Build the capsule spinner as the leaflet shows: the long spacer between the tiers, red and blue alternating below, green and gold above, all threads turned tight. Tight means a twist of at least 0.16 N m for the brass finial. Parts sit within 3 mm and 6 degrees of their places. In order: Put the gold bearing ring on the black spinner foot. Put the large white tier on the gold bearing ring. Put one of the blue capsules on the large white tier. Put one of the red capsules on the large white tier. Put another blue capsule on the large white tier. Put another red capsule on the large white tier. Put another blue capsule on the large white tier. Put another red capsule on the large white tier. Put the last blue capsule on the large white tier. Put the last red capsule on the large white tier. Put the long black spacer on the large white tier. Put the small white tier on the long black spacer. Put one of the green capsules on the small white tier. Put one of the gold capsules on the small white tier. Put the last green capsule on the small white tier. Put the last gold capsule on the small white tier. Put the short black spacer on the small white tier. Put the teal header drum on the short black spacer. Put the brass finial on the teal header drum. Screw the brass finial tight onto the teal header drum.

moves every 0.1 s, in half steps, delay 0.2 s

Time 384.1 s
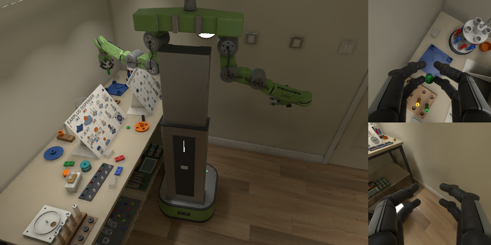C540 R654747605463554576590500544040t518472647i518528646m482528646r482472647e607686568 L354724692489590543597500524014t518515647i518485647m482484647r482516647e424677622

Lm500506498r500495498
B501500500
B508500497
B520499492
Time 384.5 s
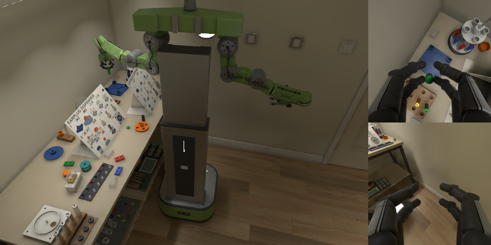C540 R654747605463554576590500544040t518472647i518528646m482528646r482472647e607686569 L354725692490590543597500523014t518515647i518485647m482484647r482516646e424677622

Lm500507498r500494499 B534498487
B544497483
B548497482
Lm500507497 B545497483
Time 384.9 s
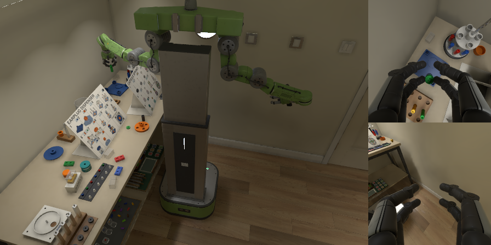C540 R658746610466553577591499541040t518472647i518528646m482528646r482472647e610686577 L361724707492590544598499520014t518515647i518485647m482484647r482516647e428677637

B536498486
L497494488r500493497 B523499491
hold
hold
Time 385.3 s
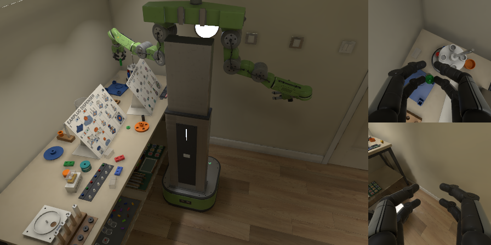C540 R665747622468554578593500537040t518472647i518528646m482528646r482472647e614686588 L372725732493590543599500516014t518515647i518485647m482485646r482516647e435677654

hold
hold
hold
Lm500507498r500492497
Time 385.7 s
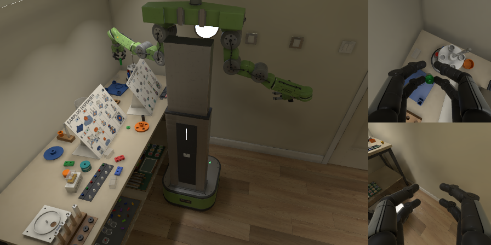C540 R664746619469553579593499537040t518472647i518528646m482528646r482472647e614686587 L371724728493590544599500516014t518515647i518485647m482484646r482516647e435677654

hold
hold
hold
hold
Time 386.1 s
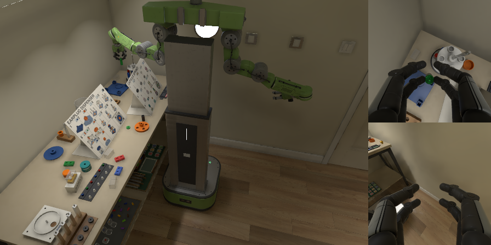C540 R664747621469554578593500537040t518472647i518528646m482528646r482472647e614686588 L372725730493590543599500516014t518515647i518485647m482484647r482516647e435677655

hold
hold
L516504503
L533510504
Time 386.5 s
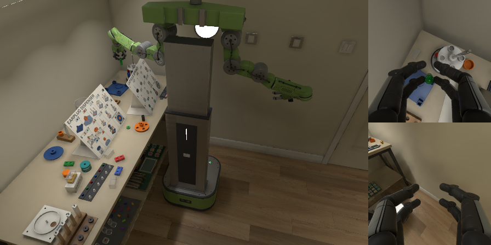C540 R664747620469554578593500537040t518472647i518528646m482528646r482472647e614686588 L371724729493590543599500516014t518515647i518485647m482484647r482516646e435677655

L558516507m500508498
L575520510
L577526520
L567528531m500508497r500492498
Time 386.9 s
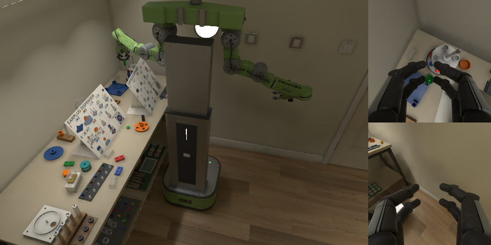C540 R664747620469554578593500537040t518472647i518528646m482528646r482472647e614686588 L382728731493590543599500516014t518515647i518485647m482484647r482516646e443681652

L544524533
L522518530
L507510519m500508497
L500504509r500491497
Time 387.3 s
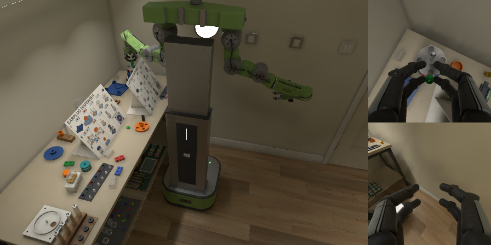C540 R664747620469554578593500537040t518472647i518528646m482528646r482472647e614686588 L393732738493590543599500516014t518515647i518485647m482484647r482516647e447683653

hold
hold
hold
hold
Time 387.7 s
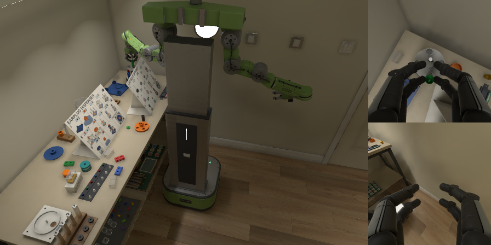C540 R664747620469554578593500537040t518472647i518528646m482528646r482472647e614686588 L393733739493590543599500516014t518515647i518485647m482484647r482516647e447683654

Lm500509497
Lr500491496
L501502498
L501506498
L501510498r500491497
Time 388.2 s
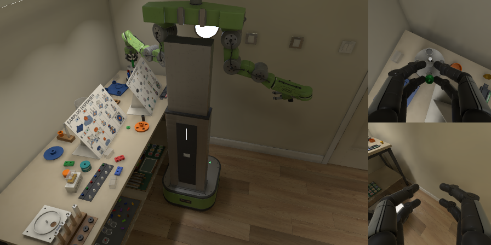C540 R664747620469554578593500537040t518472647i518528646m482528646r482472647e614686588 L393733739493590543599500516014t518515647i518485647m482484647r482516647e447683654

L501512498m500509496
L501514498
L500516500r500490497
L500518500
